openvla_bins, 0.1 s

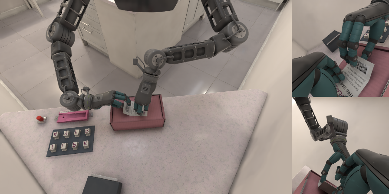R -87 30 631, 78 36 50, 62 -44 -65, 22, tips 15 25 124, 24 62 125, 7 62 125, -10 40 65. L -18 42 647, -1 57 82, 35 -77 54, 35, tips 14 -21 124, 23 -70 125, 6 -73 125, -10 -41 66. Base. Camera 666, 0 -55 -83

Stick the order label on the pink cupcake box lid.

128 128 128 128 117 135 53 128 128 128 128 128 128 128 128 128 128 128 128 128 128 128 128 128 128 104 128 128 128 128 128 128 128 128 128 128 128 128 128 128 128
